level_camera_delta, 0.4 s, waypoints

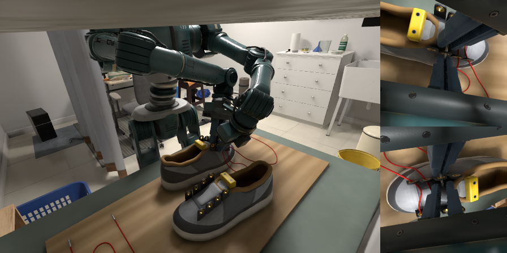R 65 333 559, -21 91 -36, -74 -39 -56, 12. L 83 342 525, -32 84 43, 83 4 55, 2. Base. Camera 447, -2 45 89, 100 6 0

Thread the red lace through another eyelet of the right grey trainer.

R500500500499500501488 L499500502500500501498 B500500500
